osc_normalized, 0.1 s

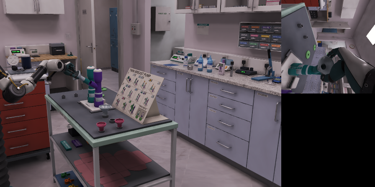R 561 -360 237, 73 -37 -57, 57 79 23, 69, tips 15 7 124, 24 90 126, 6 91 125, -10 43 56, -22 42 51. Base. Camera -873 -1688 613, 84 48 -26, 49 -87 0

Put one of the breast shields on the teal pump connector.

[0.024, -0.012, -0.021, 0.000, 0.000, 0.000, -0.12, 0.000, 0.000, 0.000, 0.000, 0.000, 0.000, 0.000, 0.000, 0.000, 0.000, 0.000, 0.000, 0.000, 0.000, 0.000, 0.000, 0.000, 0.000]
